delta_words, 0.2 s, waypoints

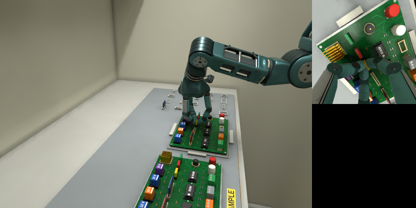R 129 348 695, 10 99 -3, 23 -5 -97, 0, tips 0 -5 149, 11 6 151, -6 3 149. Base. Camera 388, 0 38 92, 100 0 0

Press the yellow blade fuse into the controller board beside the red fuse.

R right 2 up 1 near 1 tipaway 0 open 35t500524482i462478465m530483472 B500500500
